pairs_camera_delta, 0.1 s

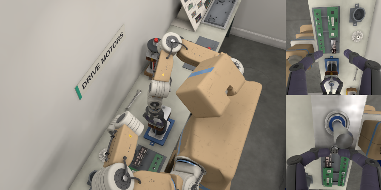R 61 144 1372, 4 56 83, 90 34 -27, 15, tips 0 -14 130, 0 17 131. L -73 243 1132, 4 56 83, -90 -35 27, 46, tips 0 31 146, 0 -31 146. Base. Camera 1388, -4 -56 -83

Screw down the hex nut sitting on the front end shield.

R: position x=+5 y=+8 z=-5 rotation rx=+0.1 ry=+0.0 rz=+0.1 grip=-3 thumb thumb_x=+0 thumb_y=+0 thumb_z=+0 index index_x=+0 index_y=-3 index_z=-1 | L: position x=-1 y=+2 z=+0 grip=+1 index index_x=+0 index_y=+0 index_z=+0 | base forward=+0 left=+0 turn_left=+0.0
